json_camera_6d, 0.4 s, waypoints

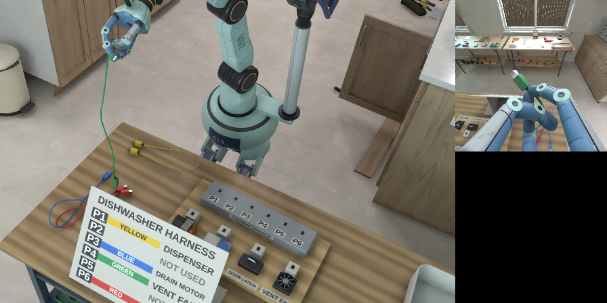R -279 -237 1205, -40 87 -30, -74 -11 66, 11, tips 0 28 102, 6 -2 142, -6 -2 141. Base. Camera 1333, 9 -68 -72
{"arm": {"position": [-0.279, -0.237, 1.205], "rotation": [-0.543, -0.485, -0.685, -0.741, -0.108, 0.663], "gripper": 0.011, "thumb": [0.000, 0.028, 0.102], "index": [0.006, -0.002, 0.142], "middle": [-0.006, -0.002, 0.141]}, "base": [0.000, 0.000, 0.000]}

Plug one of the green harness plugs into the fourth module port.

{"arm": {"position": [-0.271, -0.230, 1.249], "rotation": [-0.630, -0.431, -0.646, -0.671, -0.118, 0.732], "gripper": 0.023, "thumb": [0.000, 0.028, 0.102], "index": [-0.014, -0.004, 0.128], "middle": [0.014, -0.003, 0.128]}, "base": [0.000, 0.000, 0.000]}
